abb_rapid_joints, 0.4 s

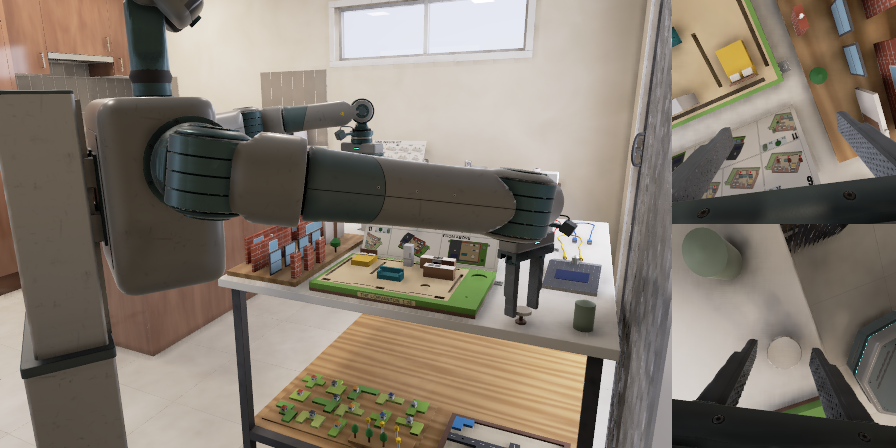R joints 81 24 -88 65 -97 84 -53, 749 -188 25, 0 0 -100, -100 -7 0, 65. L joints 93 46 -86 75 -90 96 -132, 704 391 179, 0 0 -100, -33 95 0, 128. Torso joints 687. Base. Camera -97 -874 478, 47 85 -25, 87 -49 -2
T_ROB_R: MoveAbsJ [80.7,23.9,-88.3,64.6,-96.8,84.3,-53.0], vmax, fine, tool0;
T_ROB_R: g_MoveTo 65.0;
T_ROB_L: MoveAbsJ [92.8,46.1,-86.3,75.2,-89.7,95.9,-131.7], vmax, fine, tool0;
T_ROB_L: g_MoveTo 128.0;
Set_torso [686.8];
Set_base [0.0,0.0,0.0];

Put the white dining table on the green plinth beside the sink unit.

T_ROB_R: MoveAbsJ [80.1,23.8,-88.5,64.2,-97.2,83.6,-53.2], vmax, fine, tool0;
Set_base [-0.1,0.0,0.0];
